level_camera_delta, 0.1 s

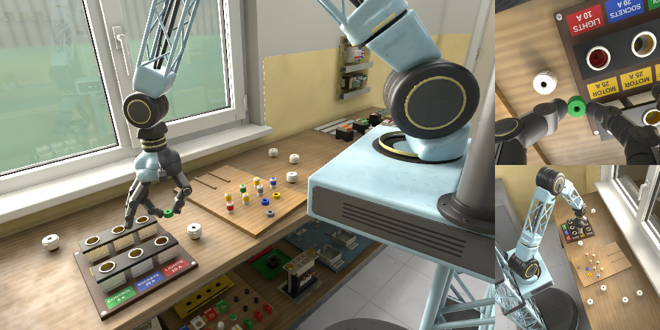R -241 432 688, 1 100 0, -94 1 -33, 22, tips 0 -25 176, 30 100 174, 0 20 178, -30 100 174. Camera 544, -2 41 91, 100 5 0

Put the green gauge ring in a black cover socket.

R468500455500501501485t500505499i500501500m500493498r500500500
